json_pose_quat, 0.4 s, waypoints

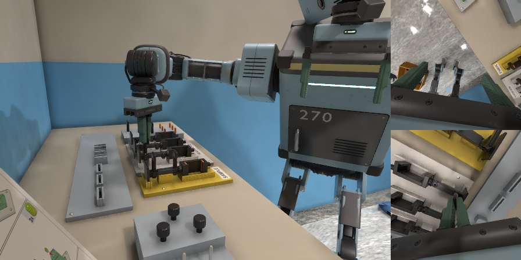R 446 -470 86, 0 0 -100, 100 2 0, 6. L 432 -4 250, 0 0 -100, 0 -100 0, 110. Base. Camera 969 -13 300, -84 -47 -27, -49 87 2
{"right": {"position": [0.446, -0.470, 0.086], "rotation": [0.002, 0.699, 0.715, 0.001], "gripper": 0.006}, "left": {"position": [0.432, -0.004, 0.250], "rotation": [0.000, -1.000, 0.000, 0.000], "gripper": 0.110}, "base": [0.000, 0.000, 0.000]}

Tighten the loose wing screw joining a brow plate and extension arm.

{"right": {"position": [0.446, -0.470, 0.085], "rotation": [0.002, 0.945, 0.328, 0.000], "gripper": 0.000}}
